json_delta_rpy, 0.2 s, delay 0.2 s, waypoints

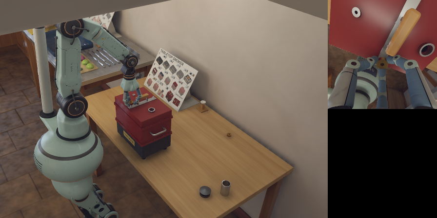R 293 -19 313, 1 0 -100, -9 -100 0, 22, tips 0 -19 146, 17 10 146, -16 9 147. Base. Camera -435 -1283 1301, 49 65 -58, 81 -59 2

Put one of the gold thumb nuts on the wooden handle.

{"arm": {"position": {"x": -0.9, "y": 0.8, "z": -0.4}, "rotation": {"roll": 0.5, "pitch": -0.1, "yaw": 0.0}, "grip": 0.05, "thumb": {"thumb_x": 0.0, "thumb_y": 8.4, "thumb_z": -3.8}, "index": {"index_x": -7.8, "index_y": -5.3, "index_z": -4.0}, "middle": {"middle_x": 8.6, "middle_y": -6.7, "middle_z": -4.3}}}
